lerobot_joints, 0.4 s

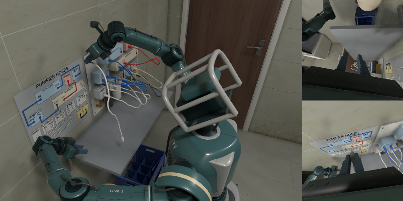R joints 136 19 -93 67 89 -88 48, 567 -109 1369, 73 -3 -68, -3 -100 2, 13. L joints 90 23 -96 55 141 -79 94, 554 50 985, -26 -69 -67, 93 -35 1, 28. Torso joints 372. Base. Camera -11 626 1763, 30 -77 -56, -93 -37 1
{"right_j1.pos": 136.5, "right_j2.pos": 19.2, "right_j3.pos": -92.9, "right_j4.pos": 67.3, "right_j5.pos": 89.4, "right_j6.pos": -88.3, "right_j7.pos": 48.5, "right_grip.pos": 12, "left_j1.pos": 90.5, "left_j2.pos": 23.4, "left_j3.pos": -96.0, "left_j4.pos": 55.3, "left_j5.pos": 141.5, "left_j6.pos": -78.5, "left_j7.pos": 93.6, "left_grip.pos": 25, "t1.pos": 372.3, "forward.pos": 0.0, "left.pos": 0.0, "turn_left.pos": 0.0}

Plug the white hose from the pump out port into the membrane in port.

{"right_j1.pos": 136.5, "right_j2.pos": 19.2, "right_j3.pos": -92.9, "right_j4.pos": 67.3, "right_j5.pos": 89.4, "right_j6.pos": -88.3, "right_j7.pos": 48.4, "right_grip.pos": 0, "left_j1.pos": 90.5, "left_j2.pos": 23.4, "left_j3.pos": -96.1, "left_j4.pos": 55.3, "left_j5.pos": 141.5, "left_j6.pos": -78.5, "left_j7.pos": 93.6, "left_grip.pos": 25, "t1.pos": 372.3, "forward.pos": 0.0, "left.pos": -0.1, "turn_left.pos": 0.0}
